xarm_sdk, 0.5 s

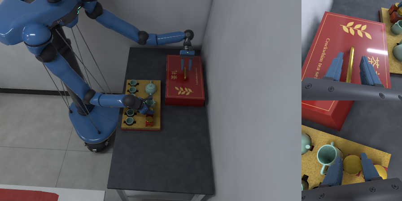R 634 -66 106, 32 48 -82, 83 -56 0, 42. L 712 319 160, 29 -65 -70, -91 -41 0, 40. Base. Camera 1003 -731 1313, -27 50 -82, 88 47 -1
right.set_servo_cartesian([634.3, -65.9, 105.7, -179.9, -35.0, 56.1])
right.set_gripper_position(384)
left.set_servo_cartesian([711.8, 318.8, 160.3, 180.0, -45.2, -65.8])
left.set_gripper_position(364)
base.move(0.0, 0.0, 0.0)

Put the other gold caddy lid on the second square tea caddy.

right.set_servo_cartesian([634.3, -66.2, 105.8, -179.9, -35.0, 56.1])
right.set_gripper_position(297)
left.set_servo_cartesian([712.3, 317.7, 157.8, 180.1, -45.0, -65.8])
